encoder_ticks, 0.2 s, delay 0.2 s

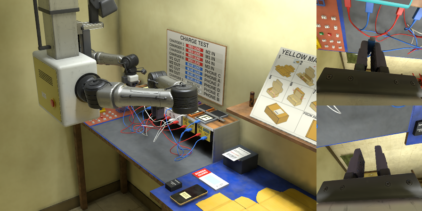R joints 102 63 -103 141 -88 84 78, 334 -242 1067, 0 0 -100, 0 -100 0, 25. L joints 77 46 -80 117 -98 95 68, 454 185 1024, -1 0 -100, -5 -100 0, 11. Torso joints 379. Camera -680 -1661 1854, 54 75 -39, 81 -58 0
3204,2760,881,3655,1045,3009,2933,25,2920,2567,1135,3382,933,3124,2819,11,379

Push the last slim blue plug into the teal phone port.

3204,2760,881,3655,1045,3009,2933,25,2916,2564,1137,3374,927,3119,2847,0,379
